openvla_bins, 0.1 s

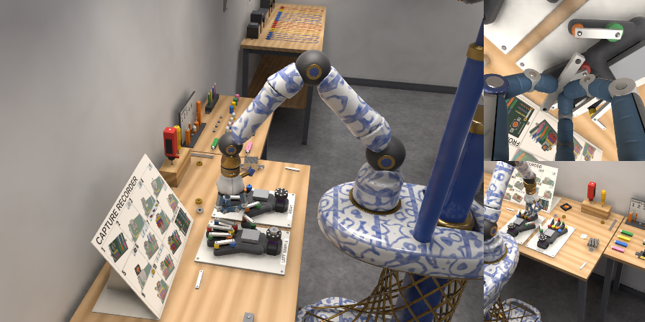R -39 163 1444, -2 85 53, 21 52 -83, 5, tips 0 -16 133, 5 5 132, -7 5 131. Base. Camera 1013, 3 -84 -54

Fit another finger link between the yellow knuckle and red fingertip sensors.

129 119 144 129 140 133 0 128 128 128 128 128 128 128 128 128 128 128 128
